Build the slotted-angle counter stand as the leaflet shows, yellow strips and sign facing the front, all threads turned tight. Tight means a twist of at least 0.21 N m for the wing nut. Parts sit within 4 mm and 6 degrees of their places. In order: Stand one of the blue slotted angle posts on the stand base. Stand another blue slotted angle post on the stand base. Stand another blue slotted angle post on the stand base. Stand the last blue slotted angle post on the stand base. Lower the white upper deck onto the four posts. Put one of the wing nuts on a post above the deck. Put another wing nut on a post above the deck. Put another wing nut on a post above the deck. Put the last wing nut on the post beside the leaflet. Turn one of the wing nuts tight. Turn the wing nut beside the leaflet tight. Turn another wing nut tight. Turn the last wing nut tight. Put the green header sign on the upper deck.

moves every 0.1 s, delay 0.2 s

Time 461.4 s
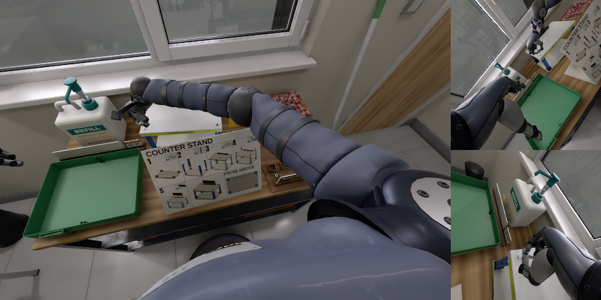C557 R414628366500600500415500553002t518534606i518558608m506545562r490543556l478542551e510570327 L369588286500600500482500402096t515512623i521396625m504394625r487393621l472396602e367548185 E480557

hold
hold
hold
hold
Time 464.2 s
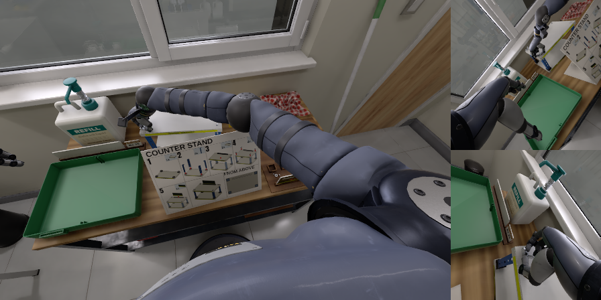C557 R415635366500600500415500553003t517533607i519558608m506544565r490542558l479541552e510574326 L369588286500600500482500402096t515512623i521396625m504394625r487393621l472396602e367548184 E480557

Rt500502499i500496498m500500501
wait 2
Rt501503498i501495497m500501499r500500499l500500499
Rt500504498i501494497m500501498r500501498
Rl500501498
Rt500505497i501494496m500500498r500501498
Rt501503499i501496498m500500499r500500499
Rt500501500i500499500m500500501r500500501l500499501
Rt500499500i500501500l500499501
Rt500497500i500503500r500500501
Rt500496501i499504499
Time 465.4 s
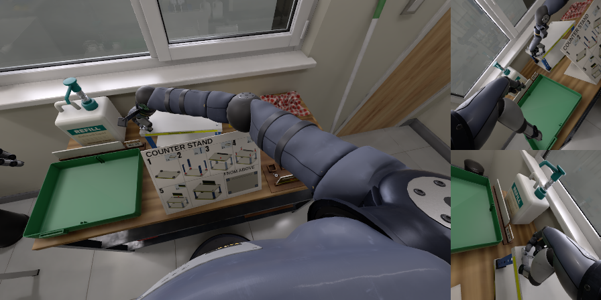C557 R415635366500600500415500553003t517533607i518558608m506545564r490543557l478541552e510574326 L369588286500600500482500402096t515512623i521396625m504394625r487393621l472396602e367548184 E480557

Rt500495500i499506499m500500501r500499501l501500501
Rt500498500m500499504r500500502l500500503
Rt500500499m500500506r500497504
R500499500m500500506r500498504l500500503
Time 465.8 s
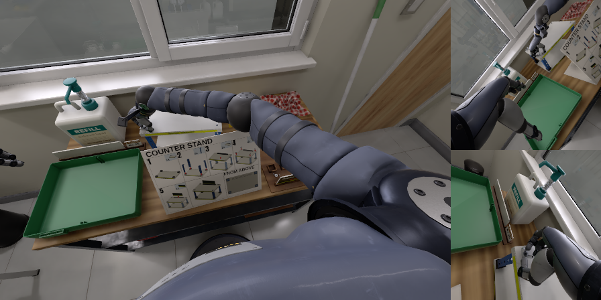C557 R415635366500600500415500553011t517528607i518564607m506544566r490542559l478541553e510574326 L369588286500600500482500402096t515512623i521396625m504394625r487393621l472396602e367548184 E480557

R500496500m500500505r500499503
R501491501r500500502l500500502
R505486504r500500502l500500502
R511483509500501500500t500497500i500502501r500500502
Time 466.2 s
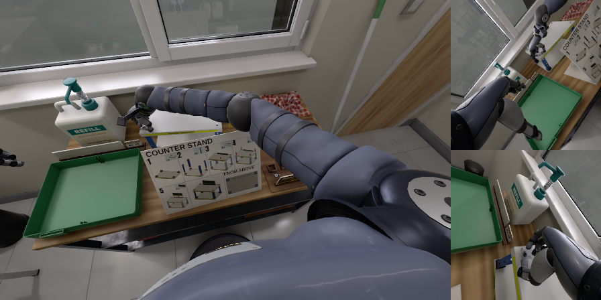C557 R415633366500600500415500553010t517529607i517565607m506544573r490541563l478541557e510573327 L369588286500600500482500402096t515512623i521396625m504394625r487393621l472396602e367548184 E480557

R521485518500502500500m500500501r500500502
R532489524500504500500t500498500i500502500r500500502l501498502
R542495527500505500500e536495516
R550498525500506500500l501499501
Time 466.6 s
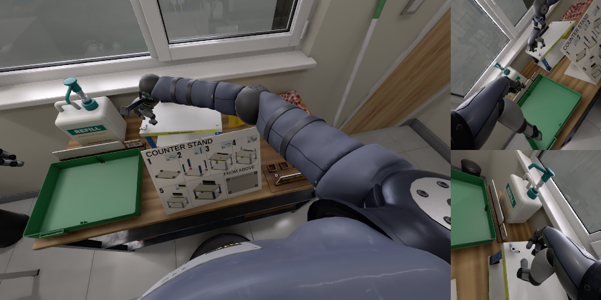C557 R423627373500600500417500556014t517526607i517567608m506544574r490540565l478540558e519571331 L369588287500600500482500402096t515512623i521396625m504394625r487393621l472396602e367548185 E480557

R555500518500506500500
R558500510499506500500
R560500504499506500500
R561500501500505500500e559497502
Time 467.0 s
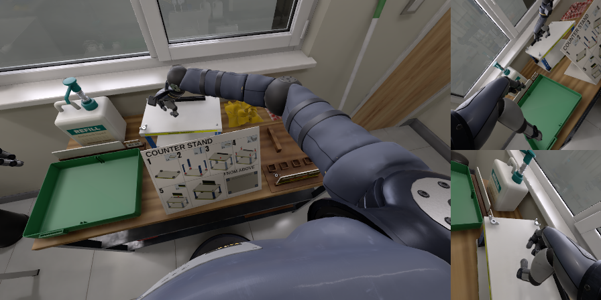C557 R443626380500600501421499562014t517527607i517568608m506544574r490540566l479539560e534570335 L369588286500600500482500402096t515512623i521396625m504394625r487393621l472396602e367548184 E480557

R561501499500505499500
R561500499499506499500
R561500500499506500500
R562500500499506500500
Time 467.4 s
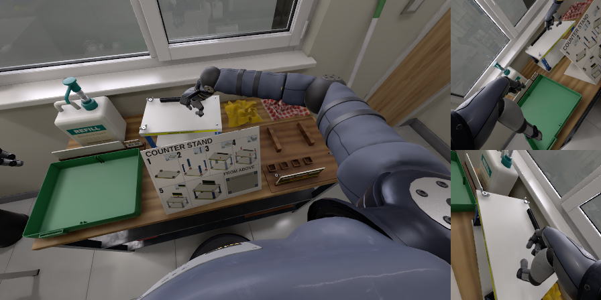C557 R469626380500600501427499568014t517527607i517568608m506544574r490540566l479539559e559569336 L369588286500600500482500402096t515512623i521396625m504394625r487393621l472396602e367548184 E480557

R562500500500506500500e550491483
R561500500500506499500
R560500500499505499500
R561502499499505500500
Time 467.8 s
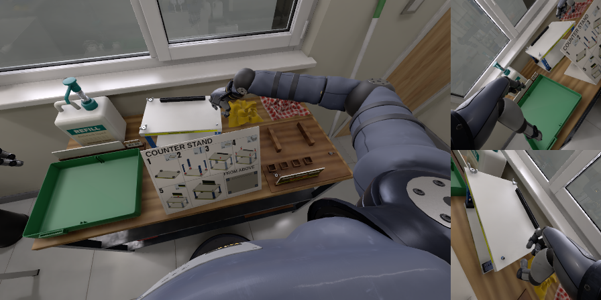C557 R495626380499600501434499575014t517527607i517568608m506544574r490540566l479539559e582567330 L369588286500600500482500402096t515512623i521396625m504394625r487393621l472396602e367548184 E480557

R560504499500506500500
R560508498500506500500
R558512496499506500500
R557517494499506500500
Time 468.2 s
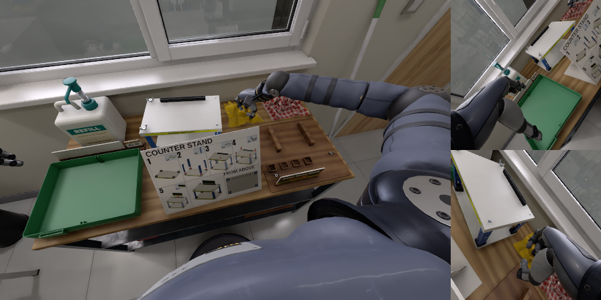C557 R521627379500600501440499580014t517527607i517568608m506544574r490540566l479539559e601564319 L369588286500600500482500402096t515512623i521396625m504394625r487393621l472396602e367548184 E480557

R556521493500506500500
R556523493500506500500
R556523493500506500500
R556523492500506499500
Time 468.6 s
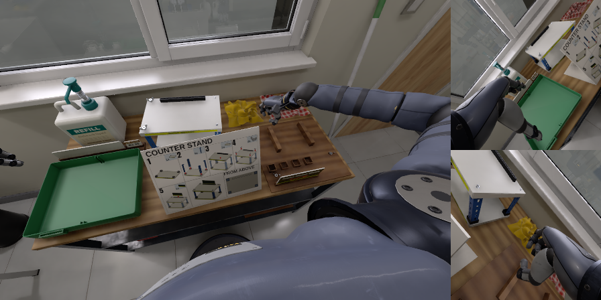C557 R549636376500600500448500586014t517527607i517568608m506544574r490540566l479539559e616560303 L369588286500600500482500402096t515512623i521396625m504394625r487393621l472396602e367548185 E480557

R557523492500506499500
R556523492500506500500
R556523493500506500500
R555523493500505500500
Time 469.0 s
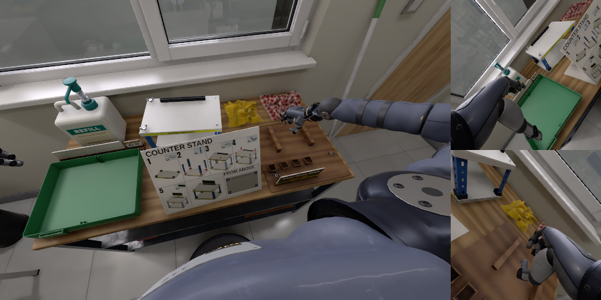C557 R570645373500600500455500589014t517527607i517568608m506544574r490540566l479539559e620557296 L369588286500600500482500402096t515512623i521396625m504394625r487393621l472396602e367548185 E480557

R549520493500505500500
R544518494500505500500
R540516495500504500500
R536514495500504499500
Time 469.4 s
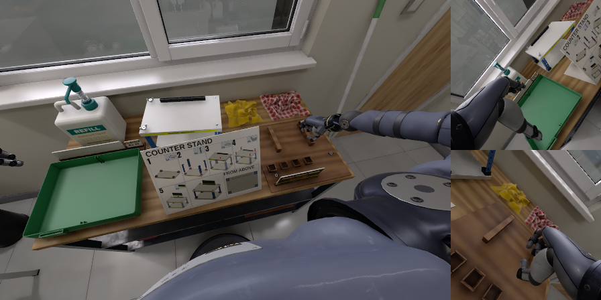C557 R592654370500600500462500593014t517527607i517568608m506544574r490540566l479539559e623555291 L369588286500600500482500402096t515512623i521396625m504394625r487393621l472396602e367548184 E480557

R532513496500503499500
R531512496500503500500
R529512496500503500500
R527511496500503500500
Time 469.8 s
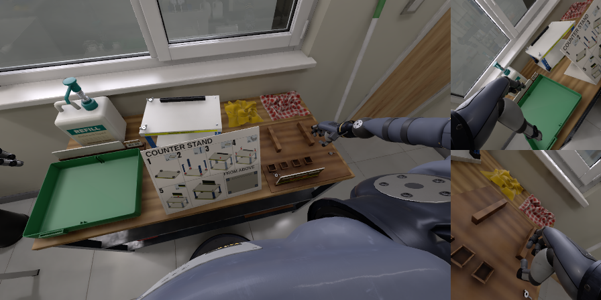C557 R607660368500600500468500595014t517527607i517568608m506544574r490540566l479539559e623556290 L369588286500600500482500402096t515512623i521396625m504394625r487393621l472396602e367548184 E480557

R526511496500502500500
R526511497500502500500
R531513496500503500500
R537516494500504500500
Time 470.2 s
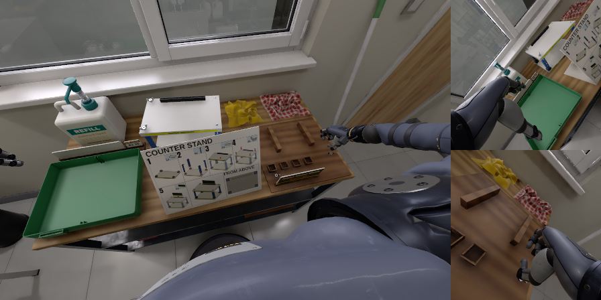C557 R619665366500600500471500596014t517527607i517568608m506544574r490540566l479539559e623559290 L369588286500600500482500402096t515512623i521396625m504394625r487393621l472396602e367548184 E480557

R533514494501504500500
R523509496501503500500e498518492
R512504498e499512495
R504502499
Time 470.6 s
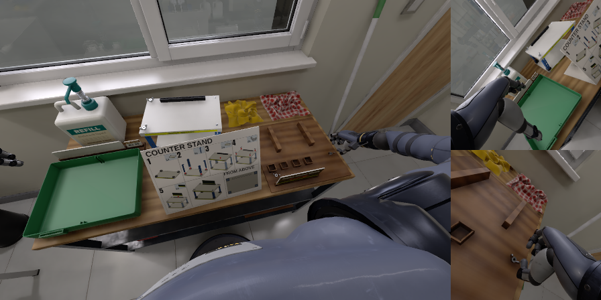C557 R633671364500600501476499597014t517527607i517568608m506544574r490540566l479539559e622568287 L369588286500600500482500402096t515512623i521396625m504394625r487393621l472396602e367548184 E480557

hold
hold
hold
hold
hold
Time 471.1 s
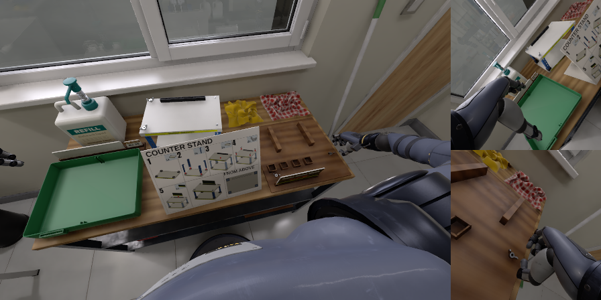C557 R635672364500600501477499597014t517527607i517568608m506544574r490540566l479539559e622571285 L369588286500600500482500402096t515512623i521396625m504394625r487393621l472396602e367548184 E480557

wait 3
R498502500
R497505499499501500500
R494511498
R493515498500501500500e497515497
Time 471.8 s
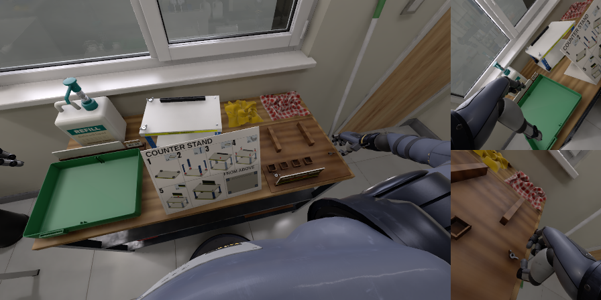C557 R634672364500600500477500597014t517527607i517568608m506544574r490540566l479539559e622571285 L369588286500600500482500402096t515512623i521396625m504394625r487393621l472396602e367548184 E480557

R493517498500502500500e496519494
R495517498e494519494
R497514499
R498511499
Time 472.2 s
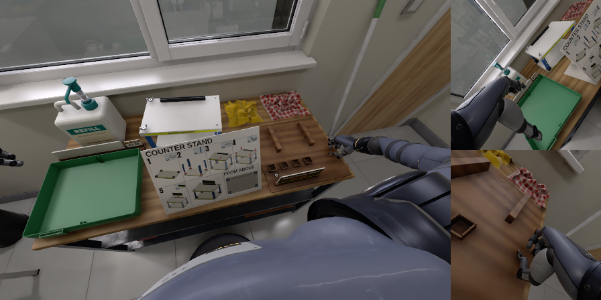C557 R632678363500600500479500598014t517527607i517568608m506544574r490540566l479539559e621577284 L369588286500600500482500402096t515512623i521396625m504394625r487393621l472396602e367548184 E480557

R499507500
R500503500
hold
hold
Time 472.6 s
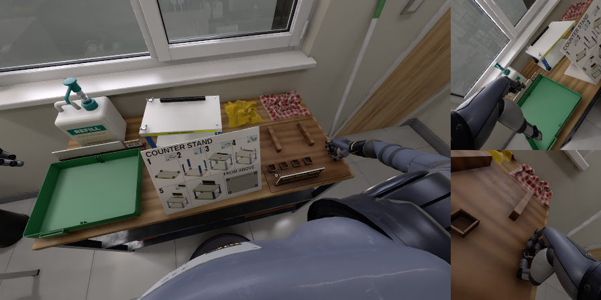C557 R631683363500600500479500598014t517527607i518567607m506544574r490540566l479539559e618582284 L369588286500600500482500402096t515512623i521396625m504394625r487393621l472396602e367548184 E480557

Rt500504500i500496501
Rt500505500
Ri500495501
Ri500495500
Ri500495500
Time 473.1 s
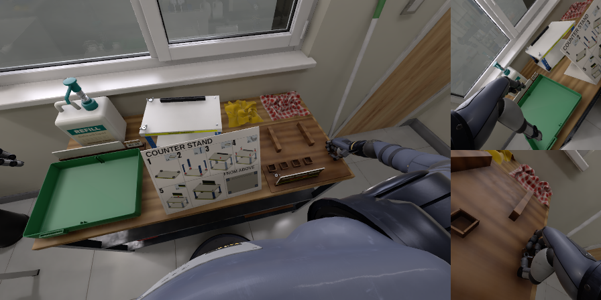C557 R631682363500600500479500598008t517531607i518564608m506544574r490540566l479539559e619582284 L369588286500600500482500402096t515512623i521396625m504394625r487393621l472396602e367548185 E480557

Rt500501500i501495500
R500501500t500502500i500495500
Rt500503500i500495500
Rt500500499i500499499
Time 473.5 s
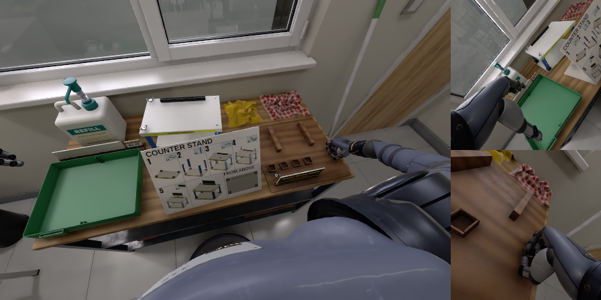C557 R631683363500600500479500598004t517532607i518558608m506544574r490540566l479539559e618582284 L369588286500600500482500402096t515512623i521396625m504394625r487393621l472396602e367548185 E480557

Rt501502498i501498498m500500499r500500499l500500499
Rt501504497i501496497m500500497r500500497l500500497
Rt501506497i501495497l501500497
Rm500500497r500500497
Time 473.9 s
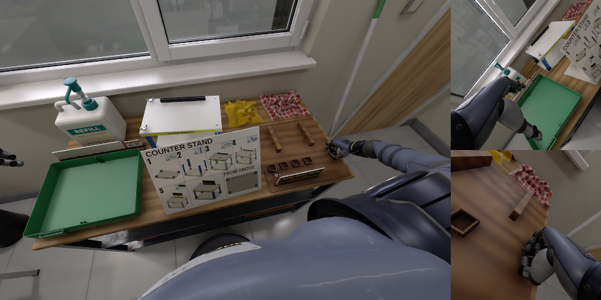C557 R631683363500600500479500598002t518533606i519558607m506544573r490540565l479539558e618583284 L369588286500600500482500402096t515512623i521396625m504394625r487393621l472396602e367548184 E480557

Rt500505498i501494498m500500497r500500497l501501498
Rm500500497l500500498
Rm500500497r500500497l500500498
Rm500500497r500500497l500500498
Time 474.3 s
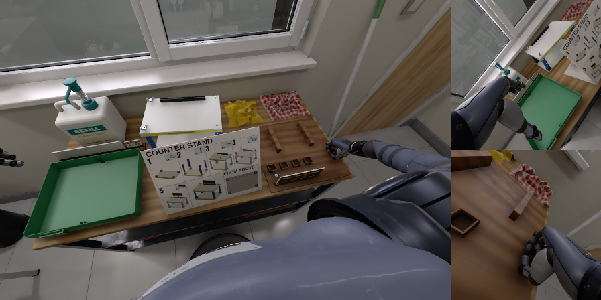C557 R631683363500600500479500598002t518534606i519558607m507544570r490540562l479540556e618583284 L369588286500600500482500402096t515512623i521396625m504394625r487393621l472396602e367548185 E480557

hold
Rm500500497r500501497l500501498
R500499500e501501497
R500496500m500500497l500501498e502499495
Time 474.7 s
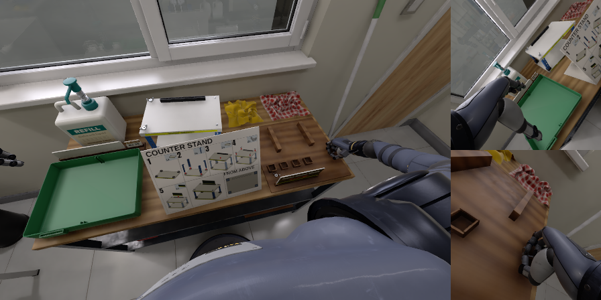C557 R631683363500600500479500598002t518534606i519557608m507544567r490540559l479540553e618582284 L369588286500600500482500402096t515512623i521396625m504394625r487393621l472396602e367548185 E480557

R500489500e505491495
R499479501m500501498r499501499l500501499e509481495
R493472503500501499500e512471498
R484467506500503500500
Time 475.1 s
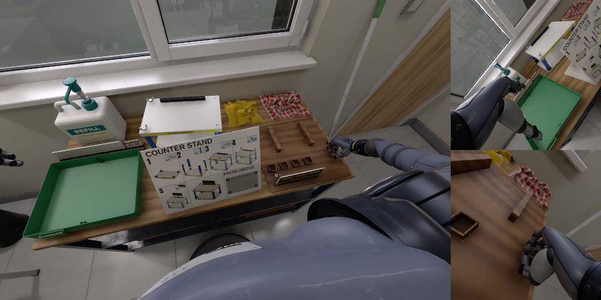C557 R631679362500600500479500598002t518534606i519557608m507544563r490541557l478541551e619581282 L369588286500600500482500402096t515512623i521396625m504394625r487393621l472396602e367548184 E480557

R480472507500503500500r500502499
R482482505499503500500
R484488505500503501500
R485489505500502501500
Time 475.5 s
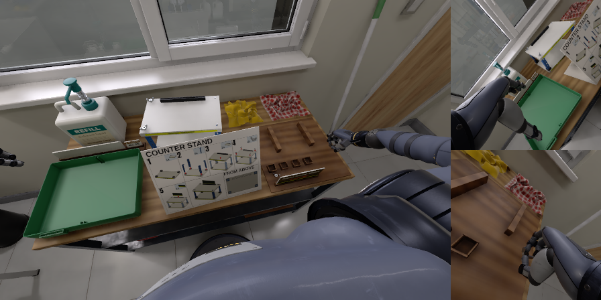C557 R625668365501600500483500599002t518534606i519557608m507545563r490542556l478542551e624567284 L369588287500600500482500402096t515512623i521396625m504394625r487393621l472396602e367548185 E480557

R485490505500502500500
R485489506500503500500
R484489505500503500500
R484490505499503500500
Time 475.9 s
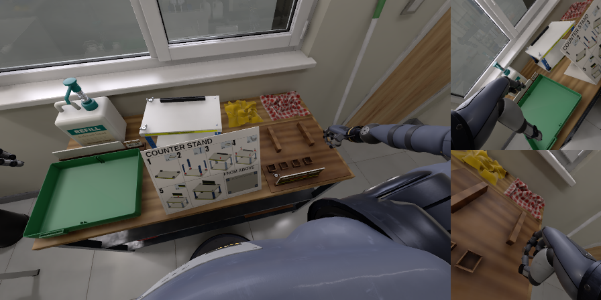C557 R617662367500600500487500599002t518534606i519557608m507545563r490543556l478542551e624558288 L369588286500600500482500402096t515512623i521396625m504394625r487393621l472396602e367548184 E480557

R483491505500503500500
R484490506500503500500
R484490505500503500500
R484490506500503500500
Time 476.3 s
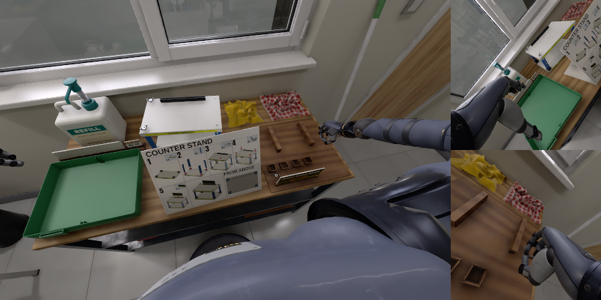C557 R611659369500600500490500600002t518534606i519557608m507545563r490543556l478542551e624557288 L369588286500600500482500402096t515512623i521396625m504394625r487393621l472396602e367548184 E480557

R477487508500504500500
R463478513500506501500
R453472516500508500500i501493496
R449470517500508500500
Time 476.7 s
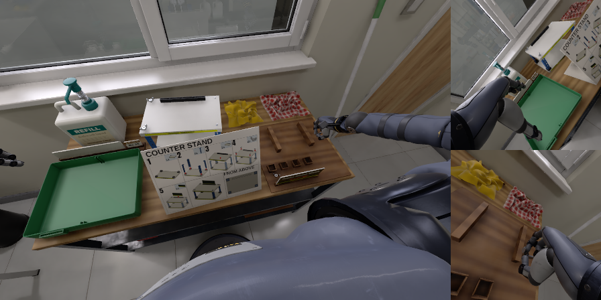C557 R602653373500600499496501600002t518534606i519557608m507545563r490543556l478542551e624556289 L369588286500600500482500402096t515512623i521396625m504394625r487393621l472396602e367548184 E480557

R448470517500508500500e491521513
R449470517500508500500
R449471517500509500500
R449474516500509500500
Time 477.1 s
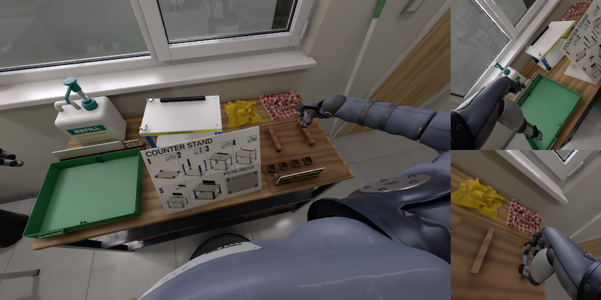C557 R580640380500600500508500600002t518534606i518557608m507545563r490543556l478542551e622562292 L369588286500600500482500402096t515512623i521396625m504394625r487393621l472396602e367547185 E480557

R447478517500508500500
R446483518499508500500
R444489519499508499500
R443495519500508499500e447523535
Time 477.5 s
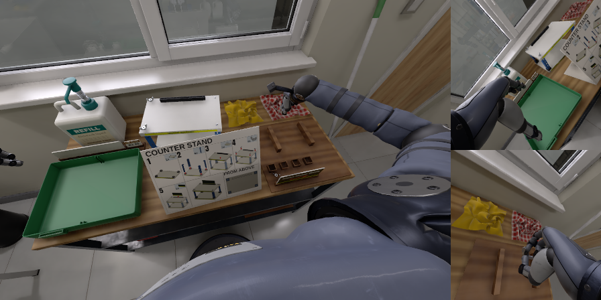C557 R555629389499600499523501597002t518534606i518557608m507545563r490543556l478542551e606580306 L369587286500600500482500402096t515512623i521396625m504394625r487393621l472396602e367548185 E480557

R442499519500509500500e444517533
R442500519500509500500
R441500519501508500500
R441500519501508500500
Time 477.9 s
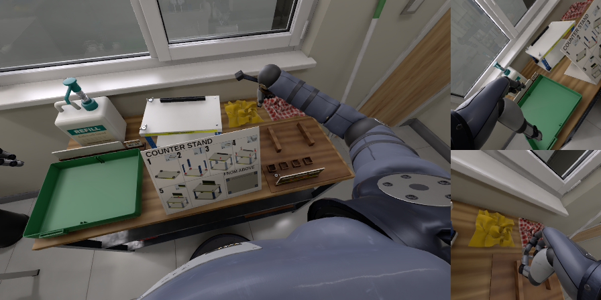C557 R534628396499600499534501594002t518534606i518557608m507545563r490543556l478542551e589587318 L369588286500600500482500402096t515512623i521396625m504394625r487393621l472396602e367547184 E480557

R442500519500508499500
R442500519500508499500
R445500518501508500500
R451500516501507500500e438480508
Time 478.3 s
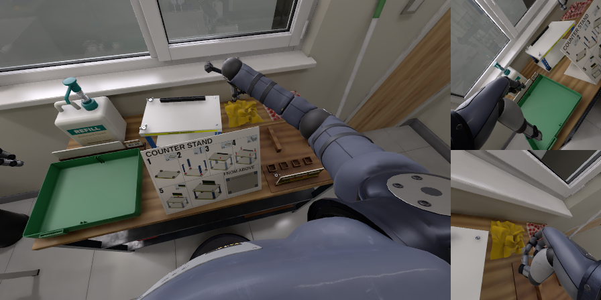C557 R509628405500600498545501589002t518534606i518557608m507545563r490543556l478542551e561589328 L369588286500600500482500402096t515512623i521396625m504394625r487393621l472396602e367548184 E480557

R462500513501506500500e449477505
R475499509501504500500
R486500505501502501500
R495500503
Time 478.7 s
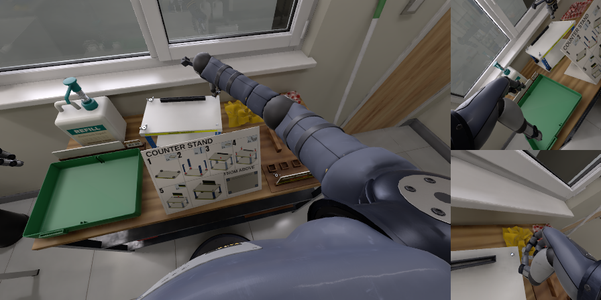C557 R490628411500600499553501584002t518534606i518557608m507545563r490543556l478542551e535581332 L369588286500600500482500402096t515512623i521396625m504394625r487393621l472396602e367548184 E480557

hold
hold
hold
hold
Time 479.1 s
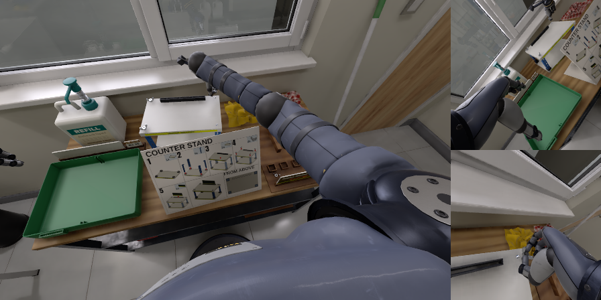C557 R487628412500600499554501584002t518534606i518557608m507545563r490543556l478542551e529578332 L369588286500600500482500402096t515512623i521396625m504394625r487393621l472396602e367548184 E480557

hold
Rt500504499
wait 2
R500505500
R500509500
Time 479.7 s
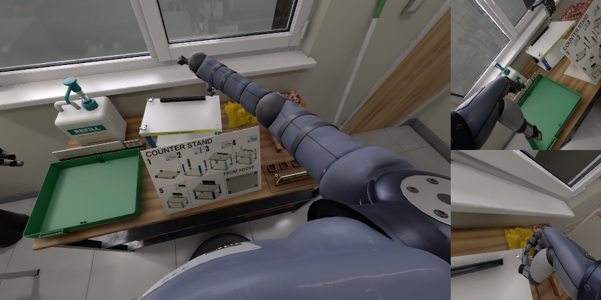C557 R487628412500600500554501584002t518533607i518557608m507545563r490543556l478542551e529578332 L369588286500600500482500402096t515512623i521396625m504394625r487393621l472396602e367548184 E480557

R500513500
R500514500500501500500
R500512499
R500507499
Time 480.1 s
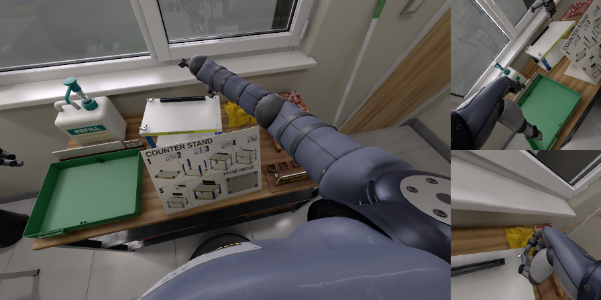C557 R487631413500600500554501584002t518533607i518557608m507545563r490543556l478542551e528579331 L369588286500600500482500402096t515512623i521396625m504394625r487393621l472396602e367548185 E480557

R500505500
R500505500
hold
hold
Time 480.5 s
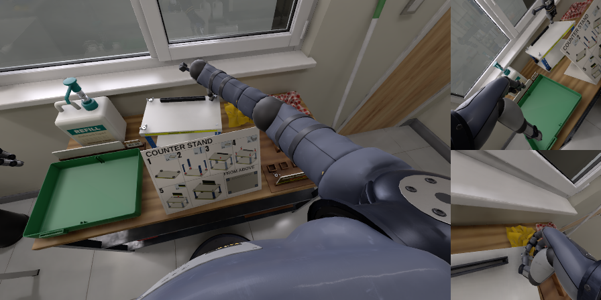C557 R487634413499600500555500584002t518533607i519557607m507545563r490543556l478542551e527580331 L369588287500600500482500402096t515512623i521396625m504394625r487393621l472396602e367548185 E480557

hold
R501502500
R501501500
R500498501t500505497
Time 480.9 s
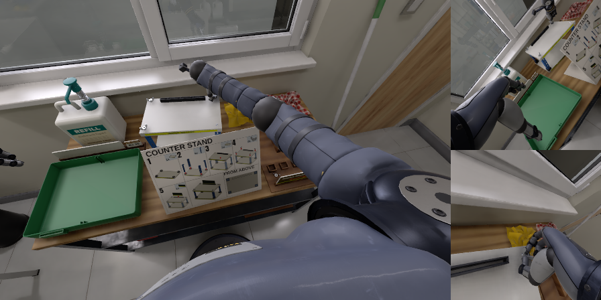C557 R487635413499600500555500584002t518533607i519556607m507545563r490543556l478542551e527580331 L369588287500600500482500402096t515512623i521396625m504394625r487393621l472396602e367548185 E480557

R500496500
hold
hold
hold
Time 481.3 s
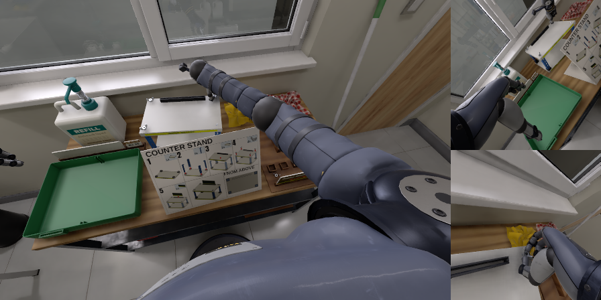C557 R487634412500600499555501584002t517533607i519556607m507545563r490543556l478542551e527580330 L369588286500600500482500402096t515512623i521396625m504394625r487393621l472396602e367548184 E480557

hold
hold
R500498500
R500496500
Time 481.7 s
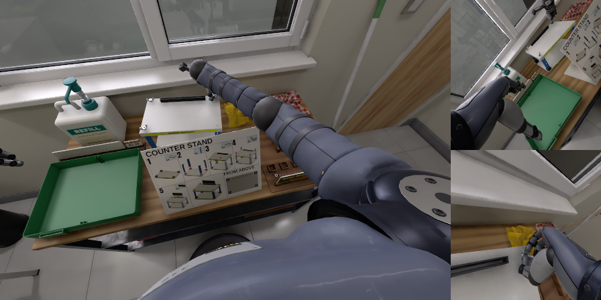C557 R487634412500600500555501584002t517533607i519556607m507545563r490543556l478542551e527580330 L369588286500600500482500402096t515512623i521396625m504394625r487393621l472396602e367548184 E480557

R499498501
hold
R500503500
R500505500
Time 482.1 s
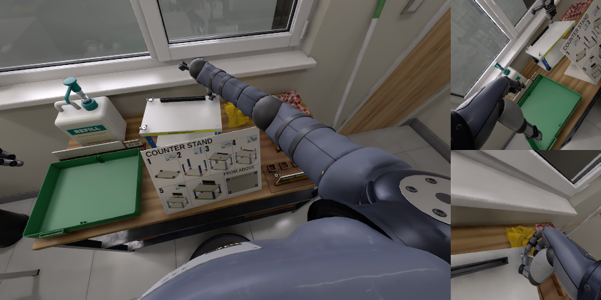C557 R487634413500600500555501584002t517533607i519556607m507545563r490543556l478542551e527580331 L369588286500600500482500402096t515512623i521396625m504394625r487393621l472396602e367548185 E480557

R500505500
R500503500
hold
hold
